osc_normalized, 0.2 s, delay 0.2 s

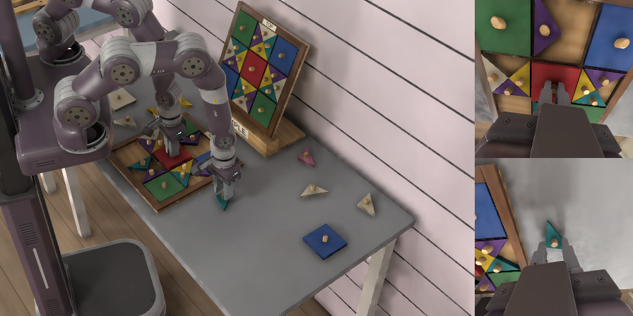R 417 -239 40, 0 0 -100, 41 -91 0, 32. L 319 -29 45, -1 1 -100, 28 -96 -1, 13. Base. Camera 29 -1441 1389, 24 68 -69, 95 -33 1

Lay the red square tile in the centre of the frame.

[-0.004, 0.001, -0.020, 0.000, 0.000, 0.000, 0.33, 0.002, 0.004, -0.021, 0.000, 0.000, 0.000, 1.00, 0.000, 0.000, 0.000]
